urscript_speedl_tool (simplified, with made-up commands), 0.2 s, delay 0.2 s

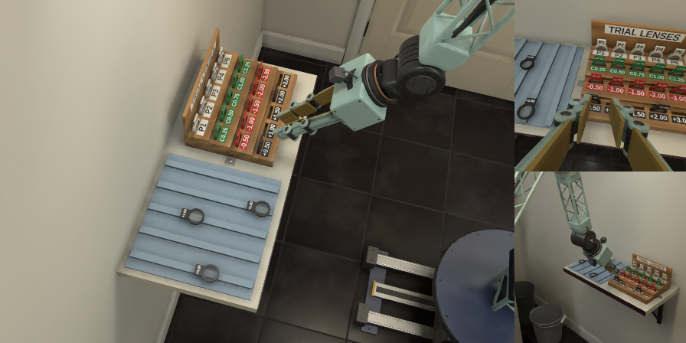R 130 1042 703, -64 76 11, 22 4 97, 34. Base. Camera 1146, 5 87 49, 100 -6 0

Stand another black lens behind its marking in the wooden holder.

speedl(in_tool([0.012, -0.166, 0.058, -0.03, -0.72, 0.06]), a=5)
rq_move(206)
set_base([0.000, 0.000, 0.00])
